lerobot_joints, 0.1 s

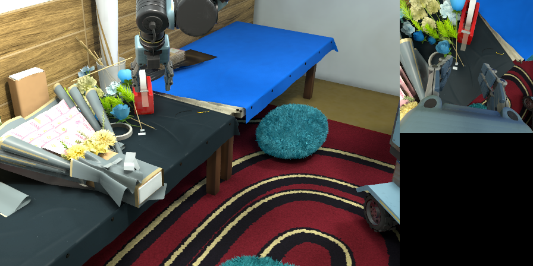R joints -81 71 131 152 -88 86, 507 884 167, 47 -3 -88, -7 -100 0, 72. Camera -713 1040 677, 85 -21 -48, -23 -97 1
{"j1.pos": -81.4, "j2.pos": 70.9, "j3.pos": 131.3, "j4.pos": 151.5, "j5.pos": -87.8, "j6.pos": 86.1, "grip.pos": 60}

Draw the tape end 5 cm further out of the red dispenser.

{"done": true}
